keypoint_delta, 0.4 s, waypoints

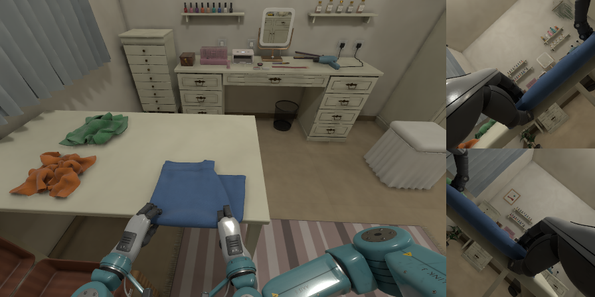R 0 511 270, -12 67 73, -11 -74 66, 21, tips 15 27 125, 21 63 125, 5 63 125. L -195 512 278, 14 67 73, -12 74 -66, 21, tips 16 -27 125, 21 -63 126, 4 -63 126. Base. Head -5 41. Camera 1306, 0 65 76, 100 0 0

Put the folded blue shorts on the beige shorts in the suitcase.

R500499502498487511502513489t501514496i500490497m500494498 L500500502503485514497515486t502472490i499519493m500512495 B500500500
